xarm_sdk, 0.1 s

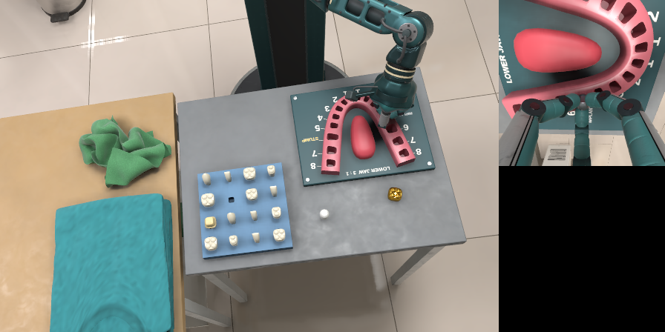R 333 244 61, 0 1 -100, -93 37 0, 8, tips 0 -12 151, 12 7 152, -11 6 152. Base. Camera 868 64 1110, -36 -13 -92, -3 99 -12
arm.set_servo_cartesian([333.2, 244.1, 60.8, 179.8, 0.6, -111.5])
arm.set_gripper_position(48)
arm.move_thumb(0.0, -11.6, 151.5)
arm.move_index(11.8, 6.8, 152.0)
arm.move_middle(-10.6, 6.1, 152.4)
base.move(0.0, 0.0, 0.0)

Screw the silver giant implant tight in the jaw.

arm.set_servo_cartesian([332.5, 244.2, 61.8, 175.0, 0.6, -139.0])
arm.set_gripper_position(0)
arm.move_thumb(0.0, -0.7, 145.6)
arm.move_index(-3.8, -1.9, 142.4)
arm.move_middle(6.2, -3.8, 141.6)
